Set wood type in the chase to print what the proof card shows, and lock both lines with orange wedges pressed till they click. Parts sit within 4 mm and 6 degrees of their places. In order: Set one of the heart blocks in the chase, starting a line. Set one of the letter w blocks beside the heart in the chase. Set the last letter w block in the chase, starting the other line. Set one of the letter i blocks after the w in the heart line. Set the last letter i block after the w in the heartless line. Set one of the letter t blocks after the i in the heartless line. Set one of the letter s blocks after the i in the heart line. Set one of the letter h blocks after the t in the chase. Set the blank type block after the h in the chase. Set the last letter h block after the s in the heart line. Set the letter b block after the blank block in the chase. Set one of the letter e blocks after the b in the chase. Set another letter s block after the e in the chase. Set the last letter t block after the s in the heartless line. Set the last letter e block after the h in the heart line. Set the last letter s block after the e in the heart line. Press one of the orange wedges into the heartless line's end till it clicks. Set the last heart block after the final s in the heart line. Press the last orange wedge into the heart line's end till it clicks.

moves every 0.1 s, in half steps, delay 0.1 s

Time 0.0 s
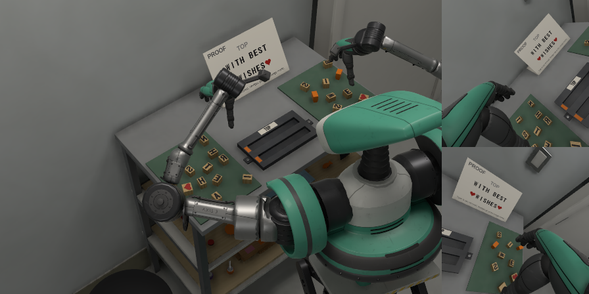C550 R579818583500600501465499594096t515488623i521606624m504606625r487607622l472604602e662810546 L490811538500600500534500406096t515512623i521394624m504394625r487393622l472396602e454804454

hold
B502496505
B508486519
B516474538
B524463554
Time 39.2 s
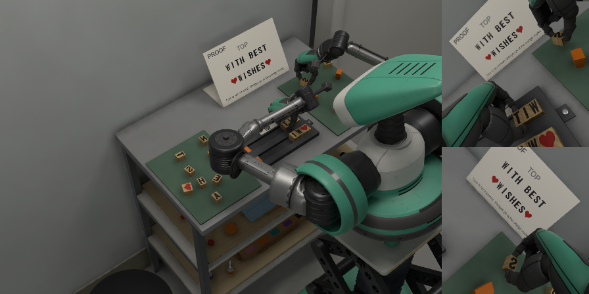C550 R558862625500600500421500561012t516527624i516565625m507544564r490541557l479541552e653842584 L539870580500600500560500420017t515477624i515435626m506455562r490457556l478458551e491813500

R534486488500432500500 L500472500t500510500i500484499m500501504r500501504l500501503
R539488478498414500500r500502499 L494462495t500506500i500491500m500500506r500503504l501503504
R534490470498404502500 L480468482t500501500m500500506r500501506l501501505e484478480
R524492463498402502500 L456482463i500501500m500500506r500500504
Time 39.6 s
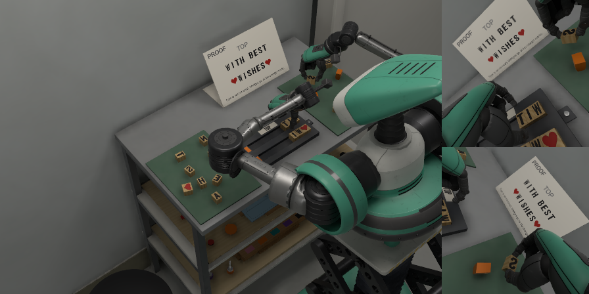C550 R564860622501600500401501517013t516527624i516565625m507545563r490543556l478541551e658839584 L538865580500600500560500420032t515485624i515421625m506456568r490459560l478461554e490810498

R513496455498402500500 L426486441500502500500m500500505r500499503l500500503
R502496448500402500500 L404486424500504500500t500499500r500500502
R491498439500402500500 L395488415500504500500l500500502e445488369
R484498432498402500500 L395490413500504500500m500500501r500500501e458488362
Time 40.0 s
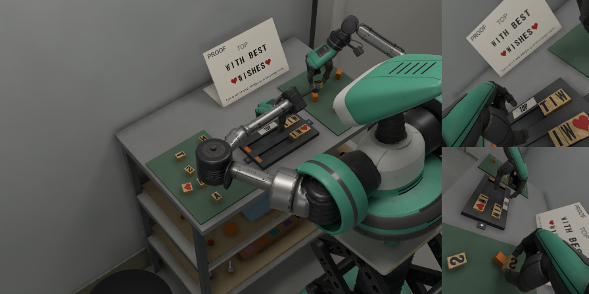C550 R566859611500600501417501444013t516527624i516565625m507545563r490543556l478541551e651839586 L520862565500600500558500419030t515484624i515422625m506456574r490459565l478461559e479808478

R475500423498402498500 L397490414498506500500r500501501e470490358
R465502417498402498500e425476520 L397494414498506500500e484496357
R454504410500400500500e427454524 L397494414498506500500e500498357
R447502403500402500500e419440521 L397494414500506500500e514498361
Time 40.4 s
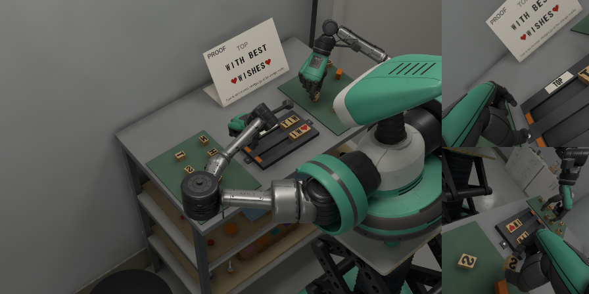C550 R561859598500600501462501407013t516527624i516565625m507545563r490543556l478541551e637834590 L502861550500600500555500417029t515484624i515422625m506456574r490460566l478461559e476807449

R436506392498402500500e400442511 L397496414500506500500
R428506389498406498500e385438499 L399500412500508500500
R424510391500410500500e375434486 L403504412500510500500
R429510401500422500500e384440473 L418510422500510500500
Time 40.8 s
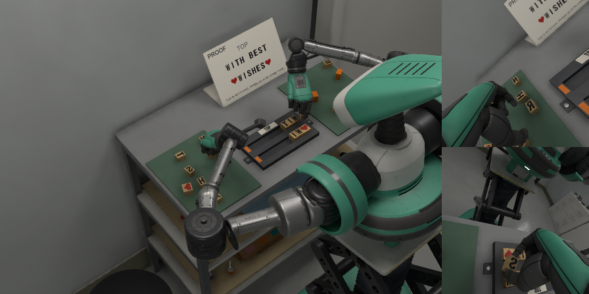C550 R548861576500600500528500404013t516527624i516565625m507545563r490543556l478541551e615822590 L481861533500600500551500414029t515484624i515422625m506456574r490460566l478461559e482807424

R446512425500444500500e411452472 L448520446500510500500
R467508456500466500500e444470477 L475524471500508500500
R486504482e477488489
R496500496498496502500e496496498 L500504500498502502500
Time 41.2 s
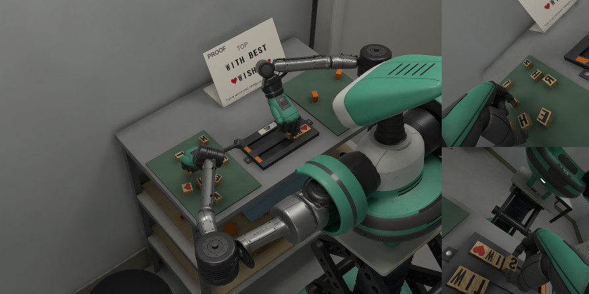C550 R538863563500600501561500420013t516527624i516565625m507545563r490543556l478541551e601815585 L471865523500600501545500411029t515484624i515422625m506456574r490460566l478461559e486808416

hold
hold
R502510498 L500508500t500498500i500501500
R504520498 L500518500t500495500i500505500
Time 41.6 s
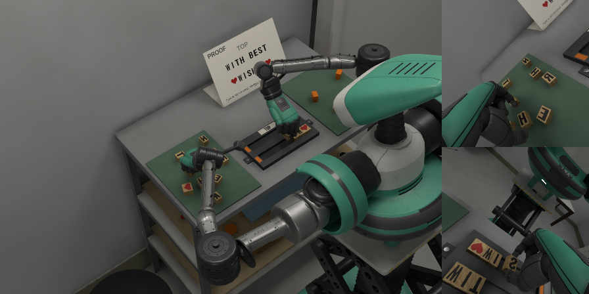C550 R538863563500600500561500420013t516527624i516565625m507545563r490543556l478541551e602815586 L471865523500600500545500411029t515483624i515423625m506456574r490460566l478461559e486808416

R504524498 L500526500
R502520500 L500526502t500496500i500505500
R502518500 L500520500t500496500i500504500
R502516500 L498512500t500496500i500504500
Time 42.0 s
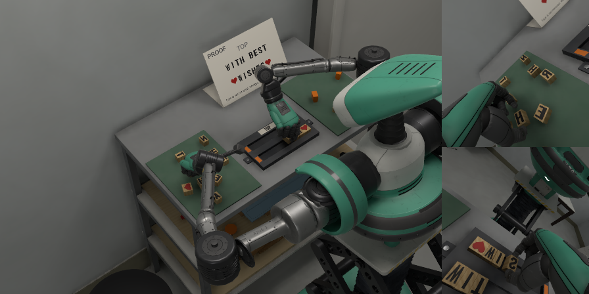C550 R539867563500600500561500420013t516527624i516565625m507545563r490543556l478541551e602818585 L471870524500600500545500411022t515479624i515428625m506456574r490460566l478461559e486808417

R504512502 Lt500496500i500504500
R506508505 Lt500496500i500504500
R507504505 L502498500t500496500i500504500
R506502505 Lt500495500i500504500
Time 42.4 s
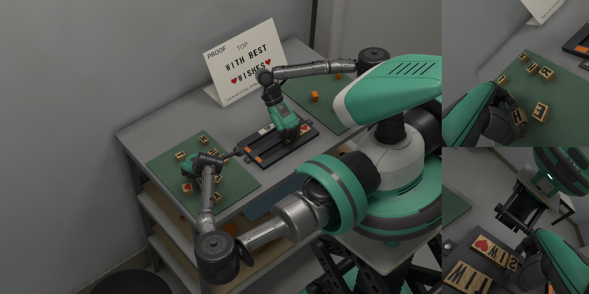C550 R539870563500600500560500420013t516527624i516565625m507545563r490543556l478541551e603819586 L471871524500600500545500411015t515474625i515432625m506456574r490460566l478461559e486808417

Rt503514496 Lt500498499i500502499
R502500502502500500500 Lt500493498i501508498m500500498r500500499l501500499
Lt501488496i502513496m500500497r500500497l501500497
Lt501486496i502513496m500500497
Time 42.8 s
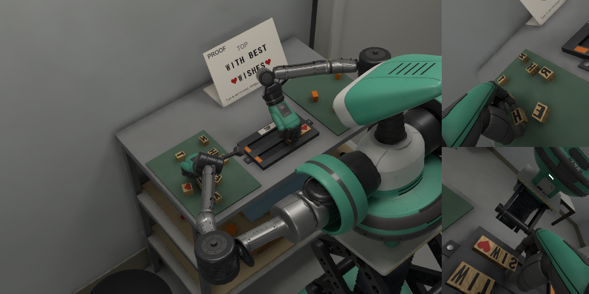C550 R540870564500600500561500420013t517527624i516565626m507545563r490543556l478541551e604818586 L471871524500600500545500411013t515473624i515434625m506456573r490460565l479461559e486808417

Li502513496m500500497r500500497l501500497
Rt501507499i501492498 L500494500m500500497r500500497
R500502500t500499500i500499500 L500486500m500500497l500500498
Ri500501500 L500472500m500500497r500500497l500500498
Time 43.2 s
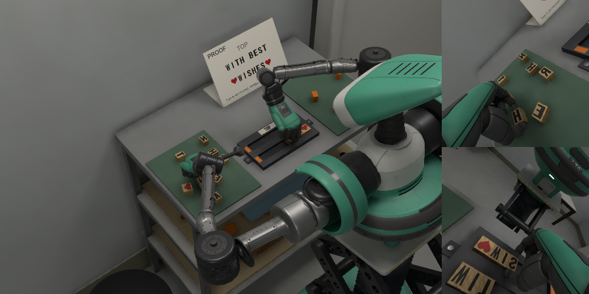C550 R540870564500600501560501420013t516527624i516565626m507545563r490543556l478541551e604818586 L471870524500600500545500411012t515472624i516434625m507456569r490460561l479461555e486808417

Rt500499500i500502500 L500458500
Rt500499500i500503500 L507458507500498500500m500500497r500499497l500499498
R500498500t500498500i500503500 L522468519
R500486500t500492500i500511500m500499504r500498504l500499501 L546480538500496498500m500500497l500499498
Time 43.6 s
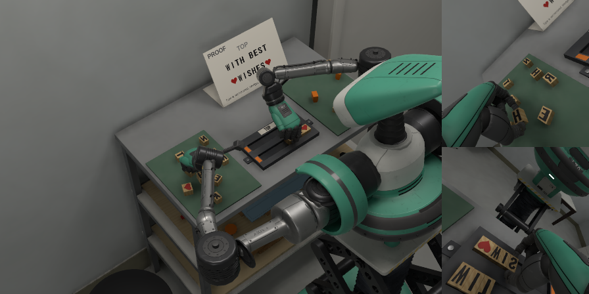C550 R540870564500600501560501420016t516525624i516567625m507545563r490543556l478541551e603818586 L472863524500600500546500411012t515472624i516434625m507456566r490460558l479460553e485808418

R500468500t500491500i500513500m500499506r500499503l501498505e500478504 L570484558500494500500
R509462505500504500500t499494500i500507500m500500506r500498507e513464512 L586486574500494500500m500499498r500499499l500499499
R529468513500512500500m499500506r500499504l500499503e536466520 L594488579500494500500
R563476529498524500500m499500505r500500503l500500502e579480533 L594492579500492500500
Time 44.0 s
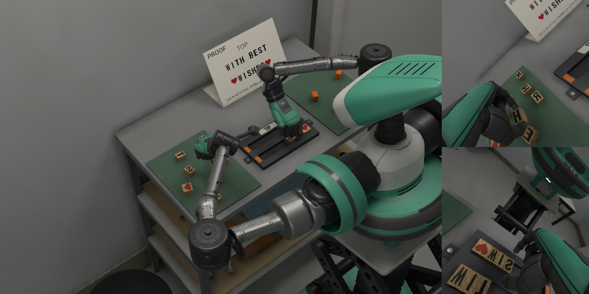C550 R541865564500600501559501419030t516517624i516579625m507544569r490541562l479539556e606813588 L486860536500600500549500413012t515472624i516434625m507455563r490459557l478459551e479807433

R599480546498538500500m500499504r500500502l500500502e624490541 L594494579500492500500r499498499
R624486559500548500500e657496536 L596498579500492500500
R632490564500552500500m500500501r500500502l500500502e669498519 L596500579500494500500e499494635
R632496564498552500500r500500502e667498501 L594502577500494500500e511496634
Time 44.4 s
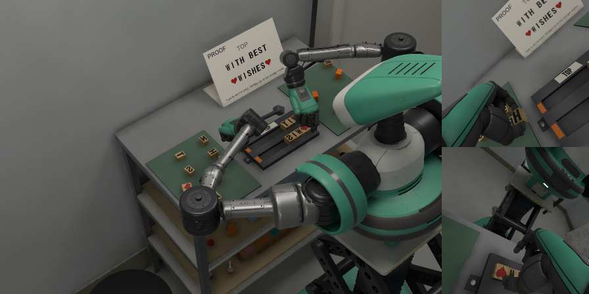C550 R564861575499600501531501405029t515516624i516578626m506543574r490541564l478539558e635812595 L508859554500600500554500416012t515472624i516434625m507455563r490457556l478458551e476807459

R632500562498552498500e661496482 L592504577500494500500e523498634
R630508559498550498500r500499501l501500501e651496465 L592508575502492500500e535504631
R628512559500548498500e638498454 L590510575502492500500e545506620
R607516551500542500500 L575514563e545508598
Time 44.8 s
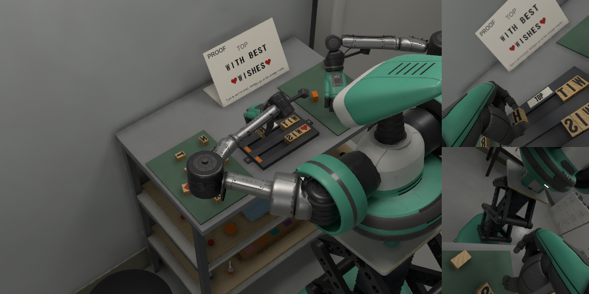C550 R587862586499600500501500400030t515516624i516578625m506544574r490540566l479539559e666811589 L524860567500600500558500419012t515472624i516434625m507455563r490457556l478458551e482807485

R576518535500530498500 L553514544500496500500
R540514519500516498500 L529512524
R515506506500506498500
Lt502487497
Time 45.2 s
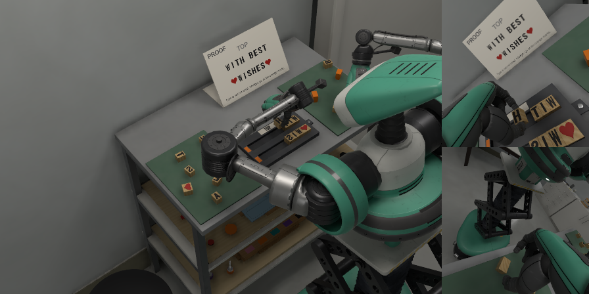C550 R601865593500600501482501402030t515516624i516578626m506544574r490540566l479539560e676811583 L534863576500600500560500420012t515472624i516434625m507455563r490457556l478458551e487808495

hold
R500500500
hold
hold
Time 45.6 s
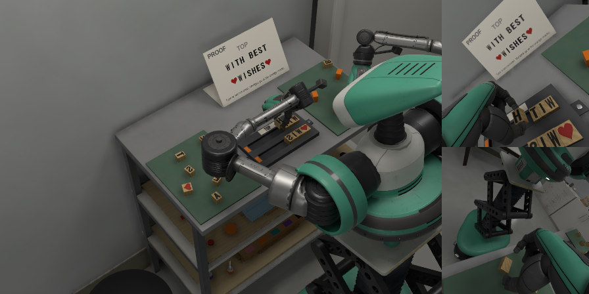C550 R601865593500600501482501402030t515516624i516578625m506544574r490540566l479539560e676811583 L534863575500600500560500420013t516472624i516434625m507455563r490457556l478458551e487808494

hold
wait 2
R500508498t500505500i500495500 L498512500500502500500
R503518494 L498522498500504500500
R503526494t500505500i500495500 L498526498
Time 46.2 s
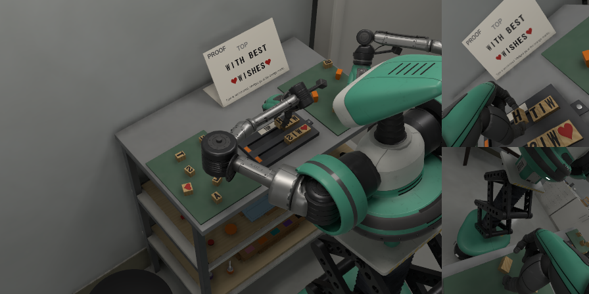C550 R601866592500600501482501402026t515519624i516575626m506544574r490540566l479539560e676811583 L533864575500600500559500419013t516472624i516434625m507455563r490457556l478458551e487809494

R500526496t500504500i500495500 L500520500
R500520498t499504500i499495500 L500518500
R500510500t499504500i499495500 L502518500
Rt500504500i500495500 L504514502
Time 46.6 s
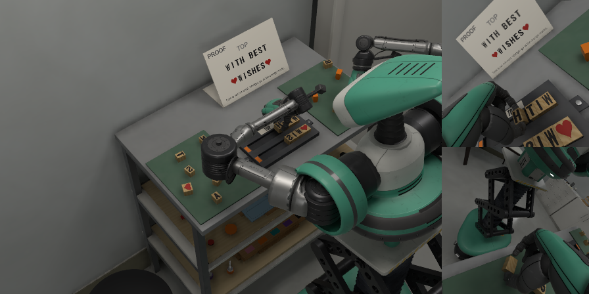C550 R601871592500600501482501402018t515524625i515569626m506544574r490540566l479539560e676812583 L533869575500600500558500419013t516472624i516434625m507455563r490457556l478458551e487811494

R500500500t500505500i500494500 L507510505
Rt500505500i500494500 L507504505
Rt500504499i500495499
Rt501509497i501490497m500500498r500500498l500500498 L502498502
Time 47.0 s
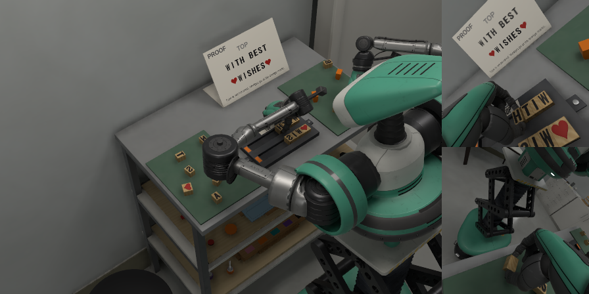C550 R601871592500600501482501402013t515526625i515566626m506544574r490540566l479539560e676812583 L535870576500600500559500419013t516472624i516434625m507455563r490457556l478458551e488812495

Rt502514496i503485495m500500497r500500497
Rt502515496m500500497r500500497l501500497
Rt501516496i502486496m500500497r500500497
Rm500500497r500500497l501500497
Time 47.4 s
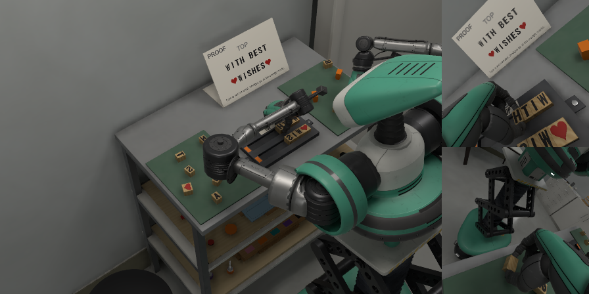C550 R601871592500600501482501402012t515527624i516564625m506544571r490540563l479539557e676812583 L535870576500600500558500419013t516472624i516435625m507455563r490457556l478458551e488812495

R500496500m500500497r500500497 L500500500t501493499i501506499
R500486500 Lt499500500i500501500
R500472500t502516496m500500497r500500497l500500498 Lt500501500i500499500
R500458500 Lt500501500i500498500
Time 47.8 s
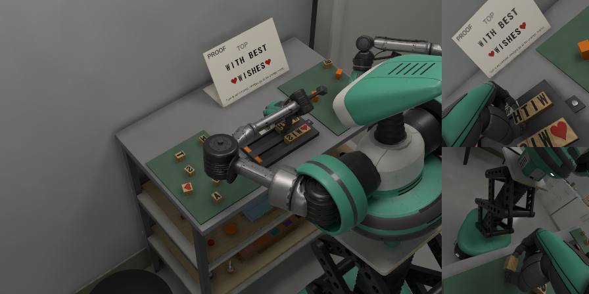C550 R601869592500600501482501402012t515527624i515565626m506544568r491540560l480539554e676812583 L535870576500600500559500419015t516474625i516434625m507455563r490457556l478458551e488812495

R490456497500508500500m500500497l500501498 Lt500502500i500498500
R475466491500524500500i502485495m500500497r499501498 L500496498t500502500i500497500
R448478484500548500500 L500486498t500509500i500491500m500501504r500501504l501502502
R418484478500574500500 L500468500m500501506l501503503
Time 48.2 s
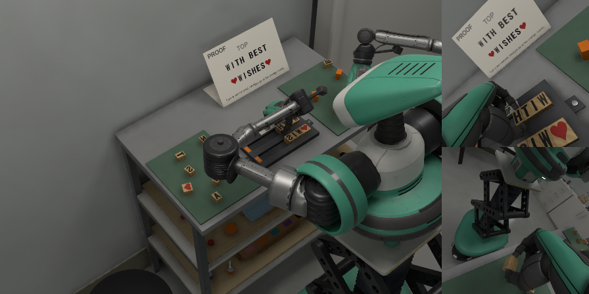C550 R598862591500600501472501404012t515527624i515565625m506544564r490540557l479540552e677811583 L535870576500600500558500419019t516476625i516430625m507455563r490457556l478458551e488812495

R399486472500592500500m500501499r500502499l500501499 L491462495500492500500t499506500i499495500m500500506r500502507l500501505e498478498
R393490471500598500500 L473466487500478500500m500500506l500500503
R395492470500596502500 L448474476500456500500i499499500m500500505r500499503l500500502
R399496470502592502500e478492514 L422480465500436500500m500501504r500500502l501500502
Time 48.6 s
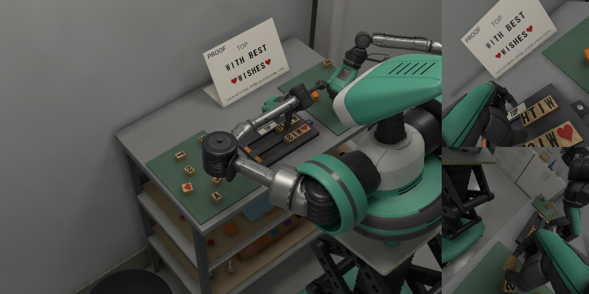C550 R578860586502600500421502438013t515527624i515565625m507545562r490542556l479541551e675810584 L531863575500600500566500425029t515484625i515423625m507456571r490459563l478460556e487809494

R402498473502588502500 L404486459498422500500r500500502
R406500473502586502500 L398490456498418502500l500500502e490496483
R408502473502584502500 L400494456498418502500r500501501l500500502e492478485
R404502473502586502500e403516535 L399498454498414502500e494456485
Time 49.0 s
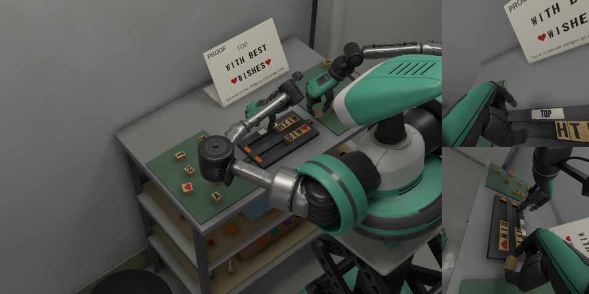C550 R559860581502600499400502494013t515527624i515565625m507545562r490542556l479541551e664809590 L513861567500600500595500468029t515484625i515423625m507457574r490459565l478461558e484807490

R401506472502590502500e371526533 L393500453500410500500e496442485
R395510472502594502500 L389506451500408500500e499440488
R395512472504594502500 L389512451498408500500e503446492
R412514474504580500500 L406516459498424500500e504466498
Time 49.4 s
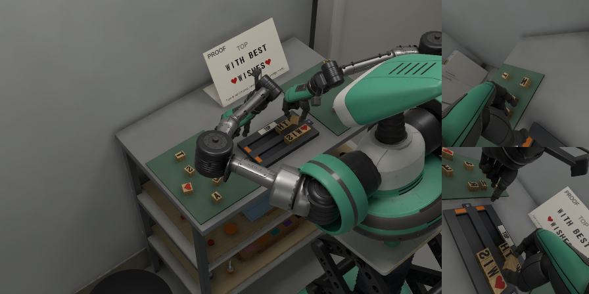C550 R539861575501600498415502553013t515527624i515565625m507545562r490542556l479541551e636813595 L492862558500600501596499529029t515484625i515423625m507457574r490460566l478461559e484796487

R440516481504558500500 L435518472498446502500e502492500
R469512490504532500500 L466512484500472502500
L489504493500488502500
R500502500
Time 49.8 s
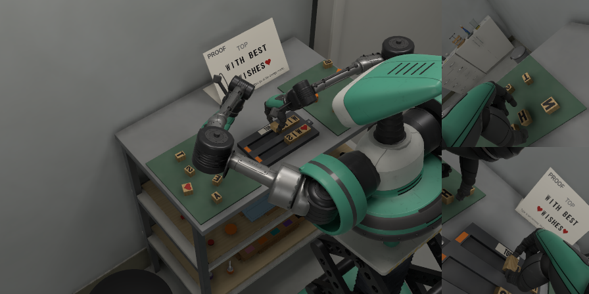C550 R528864572500600499439501579013t515527624i515565625m507545562r490542556l479541551e620815593 L479865552500600500581500558029t515484625i515423625m507457574r490460566l478461559e484796486

hold
hold
R498508502 L498510500t500496500i500504500
R498516502500498500500 L496518500t500495500i500505500
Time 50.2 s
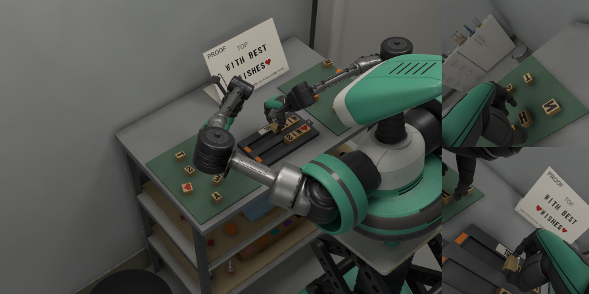C550 R528864572500600500439500579013t515527624i515565625m507545562r490542556l479541551e620815592 L480865552500600500581500559029t515484625i515423625m507457574r490460566l478461559e484796487

R498520502 L498526500t500495500i500505500
R500518502 L498526500t500495500i500505500
R500518500 L500520500500498500500t500495500i500505500
R502518500 L500510500t500495500i500505500
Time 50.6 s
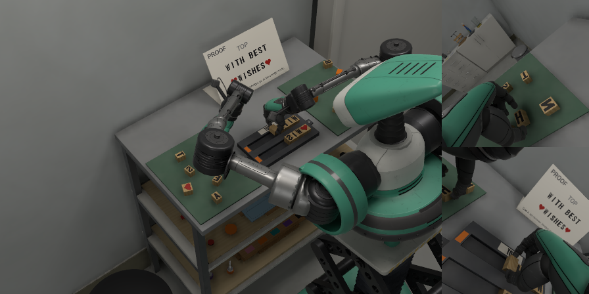C550 R528868573500600500438500578013t515527624i515565625m507545562r490542556l479541551e620817592 L479870552500600500581500559019t515477625i515429625m507457574r490460566l478461559e484798487

R504512502 Lt500495500i500505500
R507504507 Lt500495500i500505500
R507500505t500515496r499501499l500501500 L500500498t500499500i500501500
R506500505 Lt500494498i501506498m500500499l501500499
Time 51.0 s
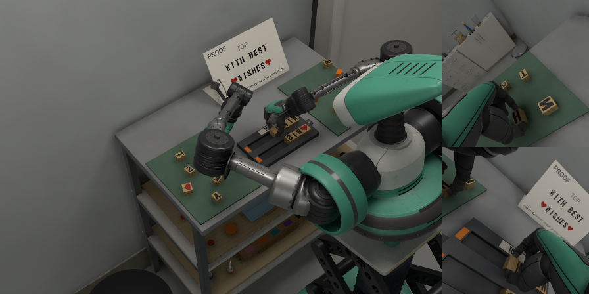C550 R529870573500600500438500579013t515527624i515564625m507545562r490542556l479541551e622818592 L479870552500600500580500560013t515473625i515433626m507457574r490460566l478461559e484799487

Lt501488497i502511497m500500497r500500497l501500497
L500500500t501485496i502514496
R500498500 Lm500500497r500500497l501500497
Lt501485496i502514496m500500497r500500497l501500498
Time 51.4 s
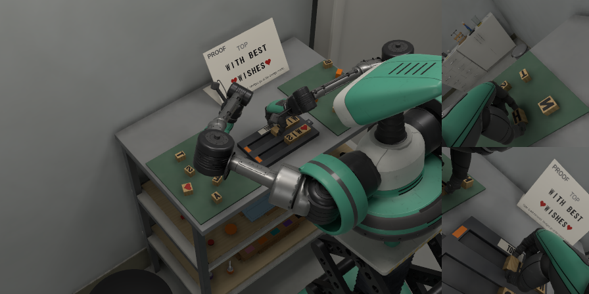C550 R529870574500600500438500578013t515527624i515564625m507545562r489543556l478542551e622818593 L479871552500600500580500560012t515472624i515434625m507457571r490460563l479461557e484799487

Lm500500497l500500498
Lm500500497r500500497l500500498
Rt501512497i502489497 L500498500
R500500500t500504499i500496499 L500490500m500500497r500499497l500499498
